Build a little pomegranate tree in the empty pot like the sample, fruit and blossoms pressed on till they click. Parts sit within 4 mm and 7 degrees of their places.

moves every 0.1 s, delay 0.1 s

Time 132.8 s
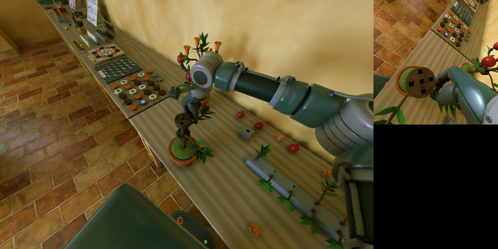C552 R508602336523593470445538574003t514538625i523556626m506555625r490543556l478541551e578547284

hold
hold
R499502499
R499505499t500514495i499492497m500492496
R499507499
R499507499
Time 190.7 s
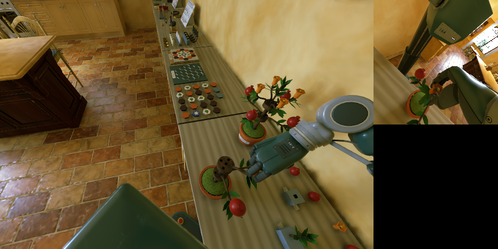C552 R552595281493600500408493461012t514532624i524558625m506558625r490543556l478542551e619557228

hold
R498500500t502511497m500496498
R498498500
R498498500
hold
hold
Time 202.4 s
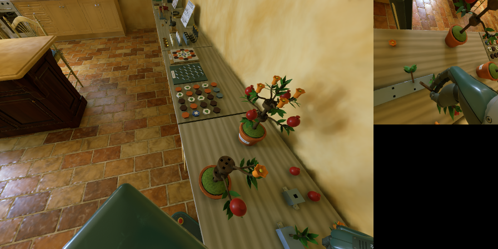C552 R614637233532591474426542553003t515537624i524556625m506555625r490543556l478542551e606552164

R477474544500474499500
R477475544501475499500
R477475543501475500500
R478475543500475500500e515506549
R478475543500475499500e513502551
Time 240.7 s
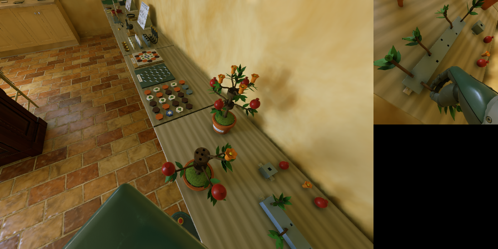C552 R653676198516591463455540580003t515537624i524556626m506555625r490540558l479540553e610562173

R499490500i498491496r500501498l500501498
R499486500
R499483500
R498483500i498492497r499502499
R498488500
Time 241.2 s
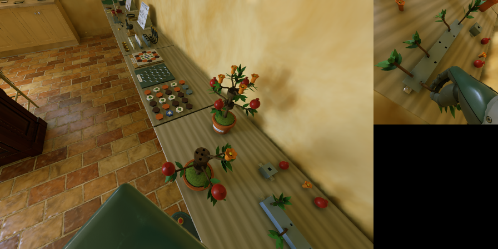C552 R653670198516591463455540580003t515537624i524555625m506555625r490542556l478542551e609559170

R498494500
hold
hold
R494490506
R488481514
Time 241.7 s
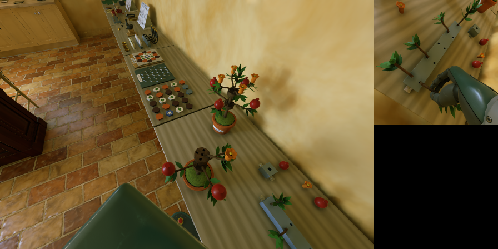C552 R653668198516591463455540580003t515537624i523555625m506555625r490543556l478542551e609557169

R479474529501499500500
R470472541501497500500
R465471549500494500500
R464472550500491499500
R464472549500488499500
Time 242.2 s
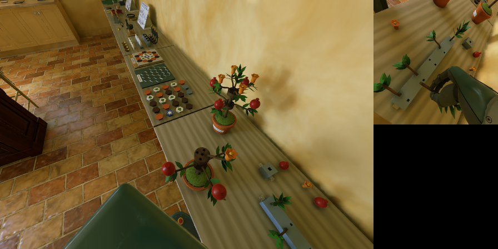C552 R641655216519592464451540577003t515537624i523555625m506555625r490543556l478542551e607553165

R464473548500486500500
R464472549500486500500
R464473549501486500500
R464472548501486499500
R464473547501486499500
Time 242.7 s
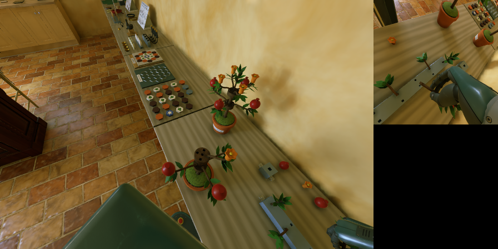C552 R624642241528591471434540564003t515537624i523555625m506555625r490543556l478542551e609555169

R464472548500486499500e514511530
R464473548500486500500e515509537
R463473547500486500500e514510541
R461475545501486500500e512510542
R459475544501486499500
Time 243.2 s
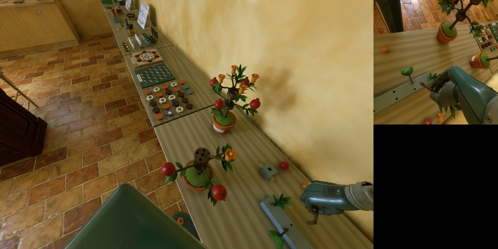C552 R608630263534591478422541548003t515537624i523555625m506555625r490543556l478542551e616561186

R457475543501486499500
R455477542500486500500
R454478541501486500500
R453479540501486499500
R451479538501486499500
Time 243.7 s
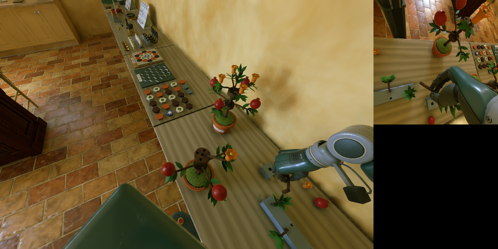C552 R587617285539591488413541528003t515537624i523555625m506555625r490543556l478542551e620564212

R449481537501486500500e489495561
R448482536501486500500
R447482535501486500500
R447484534501486500500
R446486533501486500500
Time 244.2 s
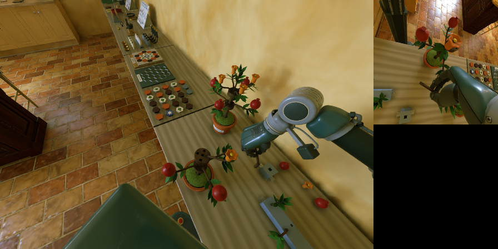C552 R563608304542591499409542507003t515537624i523555625m506555625r490543556l478542551e613563243

R445488533501486500500
R444493532501486500500
R444498531502486500500e459496547
R443506529502486500500e458497542
R443513526502487500500e455503538
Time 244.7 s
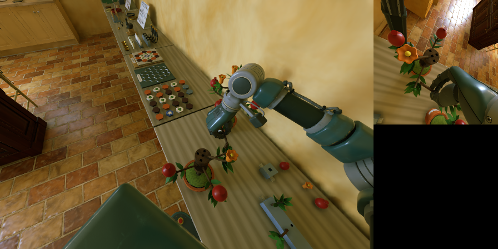C552 R533604322540591512411542483003t515537624i523555625m506555625r490543556l478542551e596562270

R443523522501489500500e455510532
R447529516501492500500e458508526
R458531502501495500500t503514495e472509515
R472526489
R489517480
